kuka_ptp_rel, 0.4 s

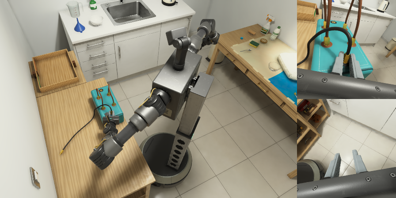R joints 15 96 -124 67 65 22 -73, 169 -776 118, 64 9 -77, 15 -99 0, 30. L joints 53 70 -111 122 20 1 -131, 415 220 143, 52 -79 -33, -83 -55 0, 15. Torso joints 831. Base. Camera -184 903 1428, 26 -57 -78, -89 -46 4

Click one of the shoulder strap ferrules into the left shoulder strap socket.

R: PTP_REL {A1 -0.02, A2 0.15, A3 0.25, A4 0.23, A5 -0.28, A6 0.09, A7 -0.19}
L: PTP_REL {A1 0.00, A2 0.03, A3 0.18, A4 0.12, A5 0.12, A6 -0.11, A7 -0.27}
L: GRIP(0.0)
